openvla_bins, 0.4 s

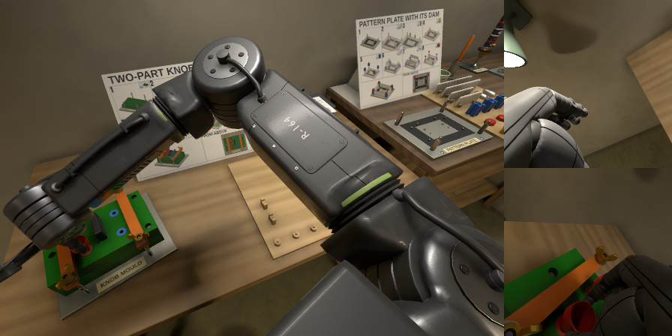R -344 147 466, -1 70 71, -79 -44 43, 17, tips 14 18 104, 13 57 105, 5 36 58, -8 35 51, -18 34 46. L -531 105 164, 0 70 72, 62 56 -55, 81, tips 13 10 103, 18 -89 104, 3 -90 105, -11 -90 102, -24 -88 86. Base. Head -38 46. Camera 537, 0 -70 -72

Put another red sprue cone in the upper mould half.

128 128 128 128 128 128 57 127 122 129 127 134 129 128 128 128 128 128 128 128 128 128 128 128 128 128 128 128 255 128 128 128 128 128 128 128 128 128 128 128 128 128 128 128 128 128 128 128 128
